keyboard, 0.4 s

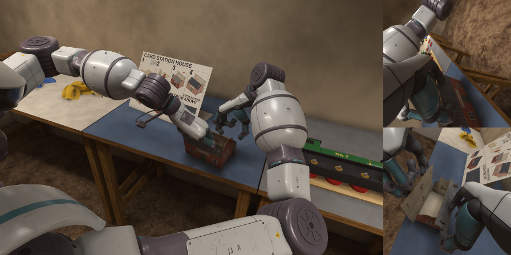R 159 506 709, 7 98 -19, -77 17 61, 39, tips 22 17 145, 22 99 146, 8 54 93. L 41 495 643, 29 85 44, -83 -1 56, 40, tips 22 -17 145, 22 -100 147, 8 -54 93. Base. Camera 615, 1 56 83, 100 -2 0

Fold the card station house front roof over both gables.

R> index 0 1 1 L> d22 r6 w34 k2 j1 x1
